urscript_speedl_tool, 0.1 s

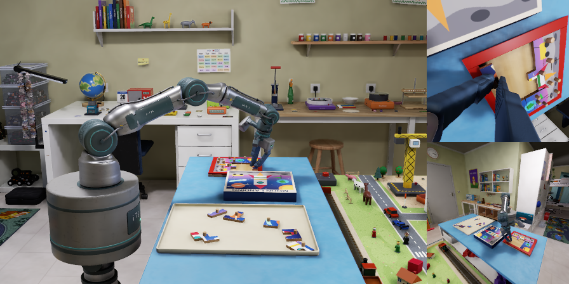R 177 629 2133, -23 95 21, -69 -31 65, 9. Base. Camera 1475, 0 24 97, 100 1 0

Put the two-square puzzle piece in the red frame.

speedl(in_tool([0.006, -0.003, -0.002, 0.00, 0.00, 0.00]), a=5)
rq_move(231)
set_base([0.000, 0.000, 0.00])
